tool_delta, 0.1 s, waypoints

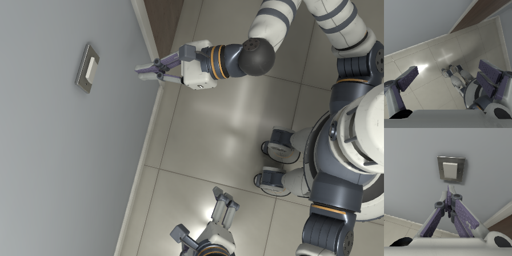R -95 784 221, -91 41 -1, 0 3 100, 0. L 23 854 -73, -8 90 43, 58 -30 75, 120. Camera 1985, 0 99 14, 100 0 0

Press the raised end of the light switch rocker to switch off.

R512499517500506498501 L500500500500500500500
